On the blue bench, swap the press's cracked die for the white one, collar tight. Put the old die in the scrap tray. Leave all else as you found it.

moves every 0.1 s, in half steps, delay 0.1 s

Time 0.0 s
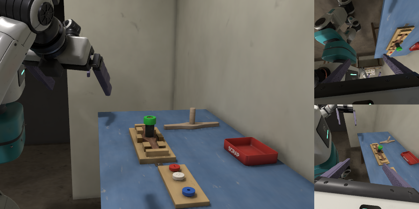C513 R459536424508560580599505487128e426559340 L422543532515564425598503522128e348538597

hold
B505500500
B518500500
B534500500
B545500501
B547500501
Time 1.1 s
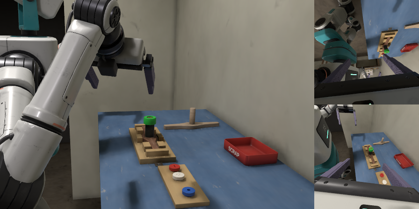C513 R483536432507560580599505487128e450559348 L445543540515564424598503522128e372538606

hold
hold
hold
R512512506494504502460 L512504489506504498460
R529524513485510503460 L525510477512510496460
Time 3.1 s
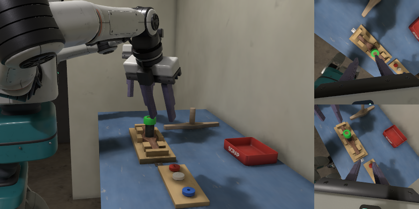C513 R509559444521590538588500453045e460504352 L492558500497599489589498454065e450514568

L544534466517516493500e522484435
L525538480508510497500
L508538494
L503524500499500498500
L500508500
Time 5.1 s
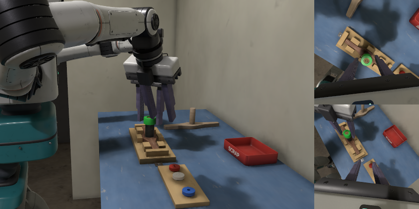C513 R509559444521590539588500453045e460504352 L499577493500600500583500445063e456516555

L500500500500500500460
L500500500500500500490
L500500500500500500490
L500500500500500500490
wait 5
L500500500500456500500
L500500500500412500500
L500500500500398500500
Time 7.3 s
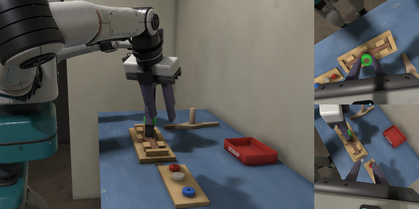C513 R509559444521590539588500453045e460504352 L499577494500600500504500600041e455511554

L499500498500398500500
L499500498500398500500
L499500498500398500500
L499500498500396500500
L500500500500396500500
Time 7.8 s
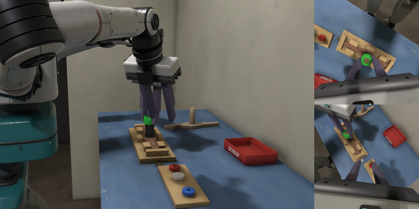C513 R509559444521590539588500453045e460504352 L499577494500600500419500558041e454506554

L500500500500398500500
L500500500500404500512
L500500500500436500500
L500500500501474502500
L500500500501492502500
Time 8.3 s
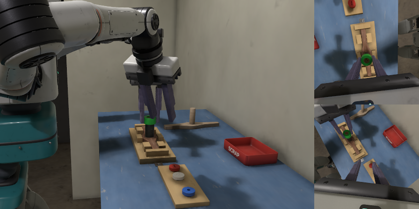C513 R509559444521590539588500453045e460504352 L499577494501600500403501476041e453502553

L500500500500498500500
hold
hold
hold
hold
L501500502500544500500
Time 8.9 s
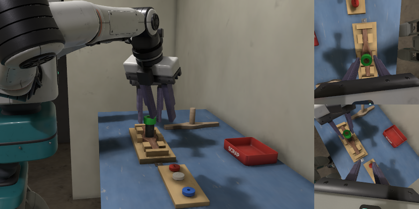C513 R509559444521590539588500453045e460504352 L499577493500600500404500473053e453502552

L501500502500588500500
L500500500500602500500
L500500500500602500500
L500500500500602500500
L500500500500602500500
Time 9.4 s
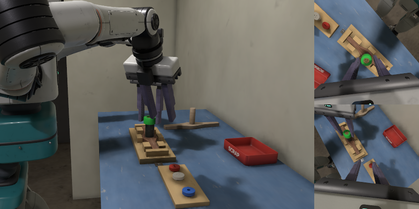C513 R509559444521590539588500453045e460504352 L499577494500600500415500552053e454506554

L500502500500602500500
L500500500500604500500
L500500500500604500500
L502500499499602498500
L500502500500602500500
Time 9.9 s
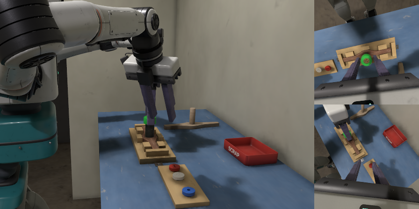C513 R509559444521590539588500453045e460504352 L499577494500600500497500600053e455510554

L499500498500602500500
L500500500500602500500
L500500500500602500500
L500500500500602500500
L500500500500602500500
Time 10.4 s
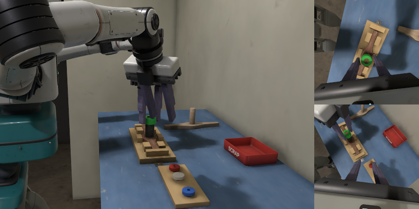C513 R509559444521590539588500453045e460504352 L499577494500600500582500557053e456514555

L500500500500602500500
L500500500500602500500
L500500500500604500500
L500500500500604500500
L500500500500602500500
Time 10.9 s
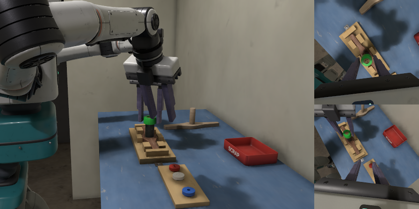C513 R509559444521590539588500453045e460504352 L499577494500600500593500463053e456516555

L500500500500602500500
L500500500500602500500
L500500500500602500500
L500500500500602500500
L500500500500596500460
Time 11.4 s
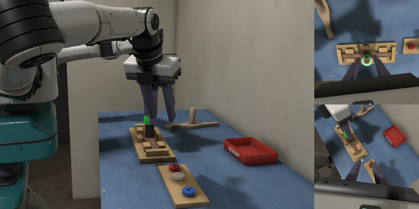C513 R509559444521590539588500453045e460504352 L499577494500600500520500402053e457519555

L500500500502562499460
L500500500502526499460
L500500500500508500460
L500502500500494500490
L500500500500456500490e500492497
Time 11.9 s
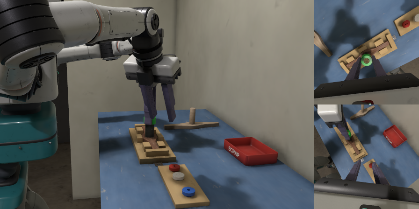C513 R509559444521590539588500453045e460504352 L499577494500600500481500402041e457520555

L500500500500416500490
L500500500500400500500
L500500500500398500500
L500500500500398500500
L500500500500398500500
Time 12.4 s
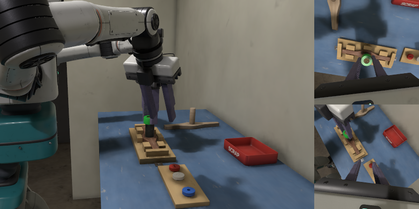C513 R509559444521590539588500453045e460504352 L499577494500600500559500419041e457518555

L500500500500398500500
L500500500500396500500
L500500500500396500500e497484500
L500500500500398500500
L500500500500398500500
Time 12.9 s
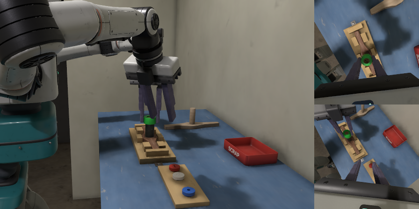C513 R509558444521590539588500453045e460504352 L499576494500600500600500505041e456515555

L500500500500398500500
L500500500500398500500
L500500500500396500500
L500500500500396500500
L500500500500398500500
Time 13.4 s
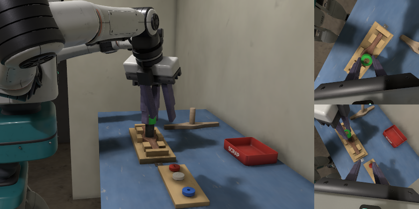C513 R509559444521590539588500453045e460504352 L499576494500600500550500586041e456512554

L500500500500398500500
L500500500500398500500
L500500500499398498500
L500500500500398500500e495480496
L500500500500396500500
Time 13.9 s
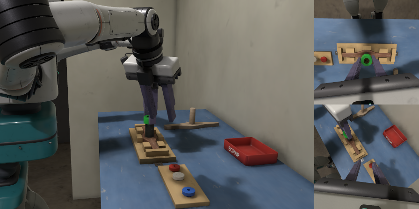C513 R509559444521590539588500453045e460504352 L499576494500600500465500594041e455509554

L500500500500396500500
L500500500500398500500
L500500500500398500500
L500500500500398500500
L500502500500404500512
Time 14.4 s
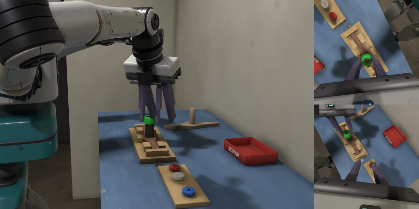C513 R509559444521590539588500453045e460504352 L499576494500600500401500512041e454504553

L500502500500436500500
L500502500500474500500
L500500500500494500500
hold
hold
hold
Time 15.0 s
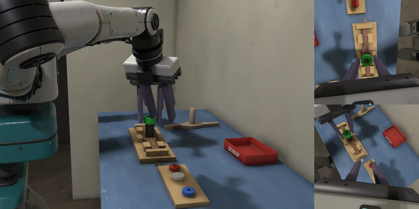C513 R509559444521590539588500453045e460504352 L499576494500600500404500473053e453502552

hold
L500500500500544500500
L500500500500588500500
L500500500500600500500
L500500500500602500500
L500500500499602498500
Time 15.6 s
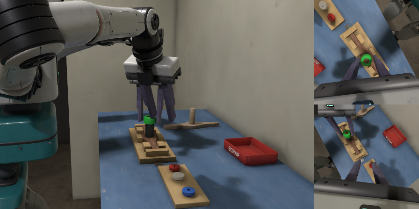C513 R509559444521590539588500453045e460504352 L499576493500600500406500535053e454505553

L500500500500602500500
L500500500502602499500
L502500499500602500500
L500500500500602500500
L500500500500604500500
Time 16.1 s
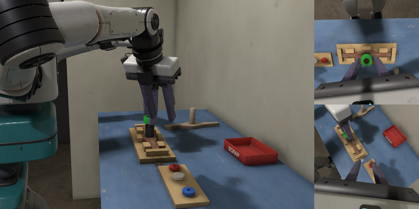C513 R509559444521590539588500453045e460504352 L499576494500600500477500597053e455509554

L500500500500604500500
L500500500500602500500
L500500500500602500500
L500500500500602500500
L500502500500602500500
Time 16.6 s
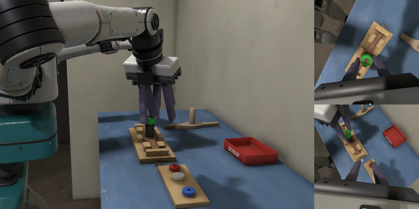C513 R509559444521590539588500453045e460504352 L499576493500600500569500572053e456513555

L500500500500602500500
L500500500500602500500
L500500500500602500500
L500500500500602500500
L500500500500602500500
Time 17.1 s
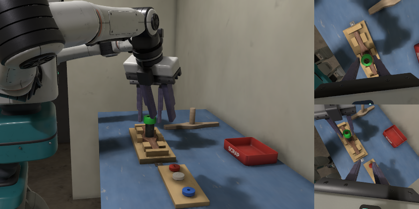C513 R509559444521590539588500453045e460504352 L499576494500600500600500492053e456516555

L500500500500602500500
L500500500500604500500
L500500500500604500500
L500500500500602500500
L500500500502602499500
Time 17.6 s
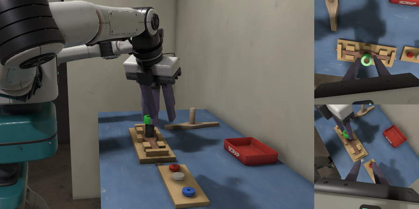C513 R509559444521590539588500453045e460504352 L499576494500600499539499408053e457518555

L500500500502596499460
L500500500501562502460
L500500500501526502460
L499500498500508500460
L500500500500494500490
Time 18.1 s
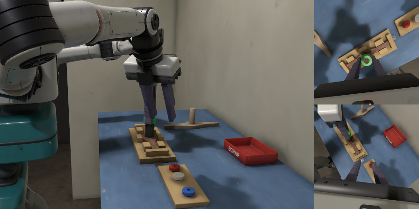C513 R509559444521590539588500453045e460504352 L499576494500600500481500402041e457520555

L500500500500456500490
L500500500500416500490
L500500500500400500500e497486502
L500500500500398500500
L500500500500396500500
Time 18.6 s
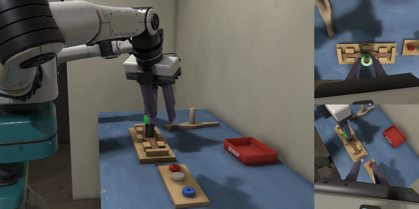C513 R509558444521590539588500453045e460504352 L499576494500600500533500405041e457518555

L500500500500398500500
L500500500500398500500
L500500500500396500500
L500500500500396500500
L500500500500398500500
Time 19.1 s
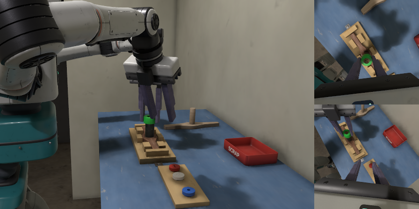C513 R509559444521590539588500453045e460504352 L499576494500600500599500486041e456516555

L500500500500398500500
L500500500500398500500
L500500500500398500500
L500500500500398500500
L500500500500398500500
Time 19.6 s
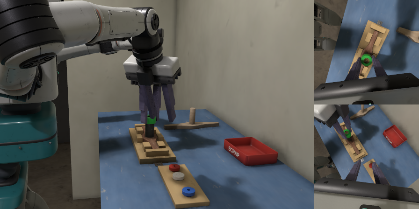C513 R509559444521590539588500453045e460504352 L499576494500600500567500574041e456513555

L500500500500396500500
L500500500500396500500e496482498
L500502500500398500500
L500502500500398500500
L500502500500398500500
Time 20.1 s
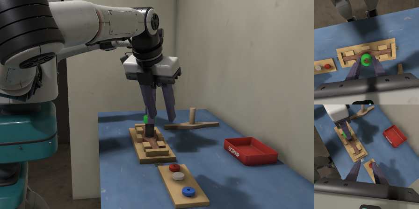C513 R509558444521590539588500453045e460504352 L499576494500600500474500597041e455509554

L499502498500398500500
L499502498500398500500
L500502500500398500500
L500502500500396500500
L500502500500396500500
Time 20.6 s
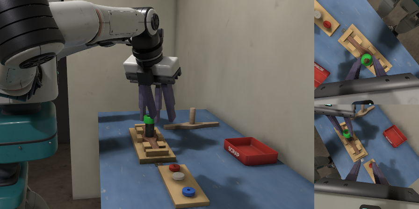C513 R509559444521590539588500453045e460504352 L499576494500600500405500532041e454505554

L500502500500404500512
L500502500500438500500
L500502500500474500500
L500502500500492500500
L500500500
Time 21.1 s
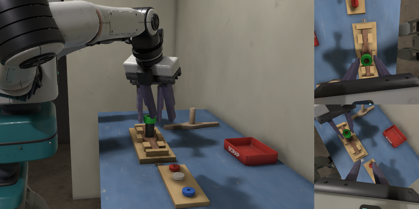C513 R509559444521590539588500453045e460504352 L499576494500600500404500473053e453502553

hold
hold
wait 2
L500500500500544500500
L500500500500588500500
L500500500500602500500
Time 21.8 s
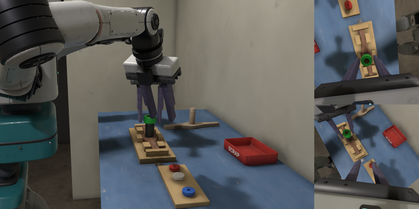C513 R509559444521590539588500453045e460504352 L499576494500600500400500496053e453503553

L500500500500602500500
L500500500500602500500
L500500500500602500500
L500500500500604500500
L500502500500604500500
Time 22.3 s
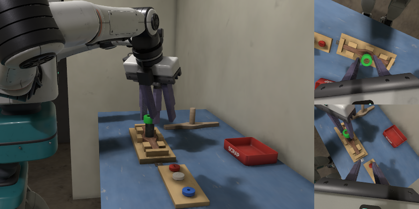C513 R509559444521590539588500453045e460504352 L499576494500600500442500581053e455508554

L500500500500602500500
L500500500500602500500
L499500498500602500500
L500500500500602500500
L500500500500602500500
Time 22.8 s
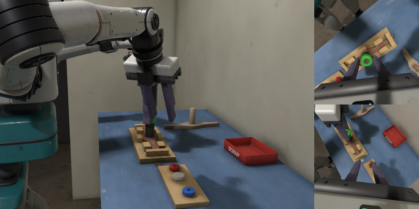C513 R509559444521590539588500453045e460504352 L499576494500600500536500593053e456512555

L500500500500602500500
L500500500500602500500
L500500500500602500500
L500502500500602500500e502504499
L500500500500604500500
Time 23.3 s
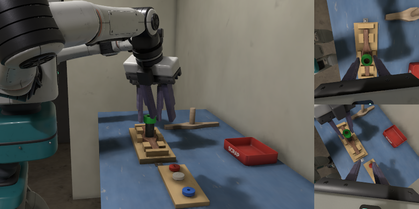C513 R509559444521590539588500453045e460504352 L499576494500600500598500522053e456515555

L500500500500604500500
L500500500500602500500
L500500500500602500500
L500500500500602500500
L500500500500602500500
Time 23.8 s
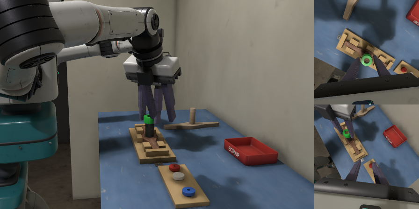C513 R509559444521590539588500453045e460504352 L499576494500600500571500430053e456517555

L500500500500602500500
L500500500500602500500
L500500500500596500460
L500500500502562499460
L500500500502526499460
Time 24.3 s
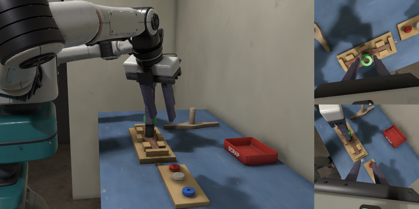C513 R509559444521590539588500453045e460504352 L499576494500600499487499401053e457519555

L500500500500508500500
L500500500500494500500
L500500500500456500490
L500500500500416500490
L500500500500400500490
